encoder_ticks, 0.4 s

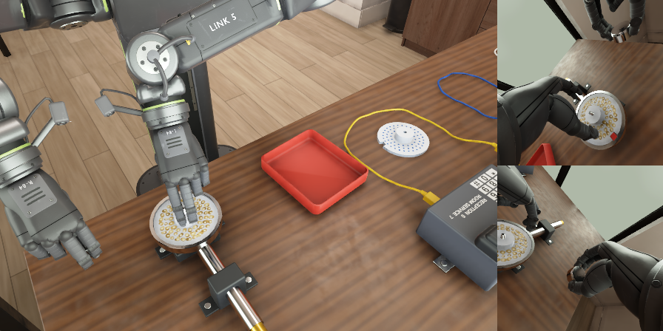R joints 123 66 -122 104 88 -50 23, 553 -304 134, 0 0 -100, 96 28 0, 24, tips 13 20 104, 20 57 105, 5 57 105, -9 36 47, -18 35 43. L joints 103 -6 -101 82 67 -75 87, 515 -162 105, 0 0 -100, -99 12 0, 67, tips 13 0 105, 20 -79 106, 5 -79 105, -9 -33 56, -18 -33 51. Torso joints 564. Camera 883 -216 538, -63 29 -72, 46 89 -4
3445,2794,656,3228,3052,1475,2314,24,13,20,104,20,57,105,5,57,105,-9,36,47,-18,35,43,3218,1978,900,2976,2810,1195,3038,67,13,0,105,20,-79,106,5,-79,105,-9,-33,56,-18,-33,51,564

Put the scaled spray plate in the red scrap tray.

3445,2795,656,3229,3051,1475,2314,9,14,35,100,19,50,103,5,48,102,-9,35,47,-18,35,43,3154,1978,897,2975,2744,1195,3052,52,13,-8,105,20,-73,106,5,-71,105,-9,-33,55,-18,-33,51,564
